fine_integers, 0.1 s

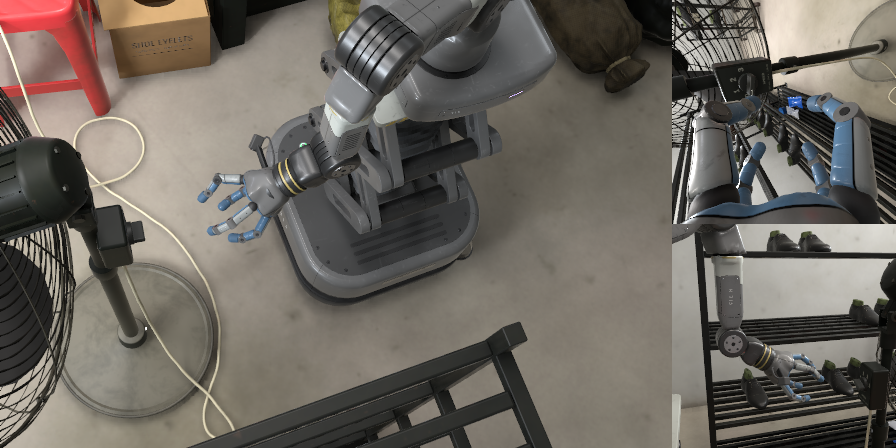R 148 -446 810, 0 -83 -56, 78 34 -52, 69, tips 0 -41 123, 41 0 123, 0 41 123, -41 0 123. Camera 611 -615 2203, -26 23 -94, 37 92 13
14838,-44579,80960,10695,22149,-11859,6886,0,-4126,12314,4100,0,12341,0,4099,12341,-4103,0,12341

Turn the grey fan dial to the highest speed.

14470,-47757,80082,10737,19708,-14204,6959,0,-4159,12318,4182,0,12344,0,4182,12344,-4185,0,12344
